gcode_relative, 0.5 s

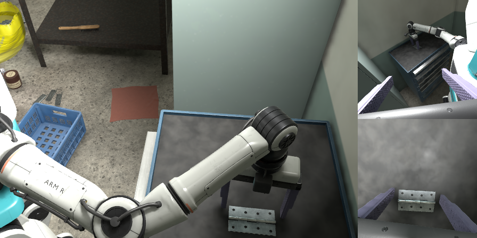R 443 -589 26, 0 0 -100, 63 -78 0, 118. L 284 83 419, 18 -79 -59, -98 -18 -6, 128. Camera 40 -823 780, 43 53 -73, 77 -63 0

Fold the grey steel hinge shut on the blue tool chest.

T1 G91 G1 X0.1 Y0.0 Z-7.4 A0.0 B0.0 C3.7 S117.9
